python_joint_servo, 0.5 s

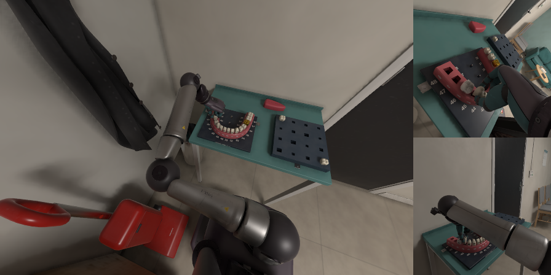R joints -85 81 -101 74 49 92 71, 488 302 881, -1 0 -100, 40 -92 0, 10, tips 15 29 124, 15 64 125, 7 45 63, -10 43 56, -22 41 51. Torso joints 543. Base. Camera 8 180 1416, 52 19 -83, 34 -94 0
arm.servo_j([-1.475, 1.418, -1.764, 1.291, 0.850, 1.610, 1.234])
arm.gripper.move(0.010)
arm.move_thumb(0.015, 0.029, 0.124)
arm.move_index(0.015, 0.064, 0.125)
arm.move_middle(0.007, 0.045, 0.063)
arm.move_ring(-0.010, 0.043, 0.056)
arm.move_little(-0.022, 0.041, 0.051)
torso.move(0.543)
base.move(0.000, 0.000, 0.000)

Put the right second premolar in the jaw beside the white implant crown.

arm.servo_j([-1.483, 1.444, -1.738, 1.311, 0.867, 1.580, 1.250])
arm.gripper.move(0.000)
arm.move_thumb(0.015, 0.030, 0.124)
arm.move_index(0.015, 0.063, 0.125)
arm.move_little(-0.021, 0.041, 0.051)
